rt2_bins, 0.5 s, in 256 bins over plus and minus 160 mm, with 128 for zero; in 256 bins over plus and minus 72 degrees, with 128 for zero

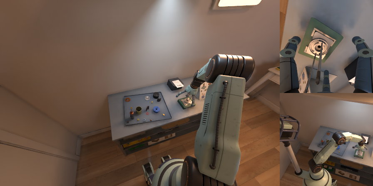R 432 -374 859, 5 -1 -100, 100 1 5, 142, tips 0 -82 147, 71 41 146, -71 41 147. Base. Camera 49 186 1515, 64 -20 -74, -30 -95 0

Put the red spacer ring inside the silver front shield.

0 128 128 193 128 128 128 1 128 128 128 128 128 128 128 128 128 128 128 128
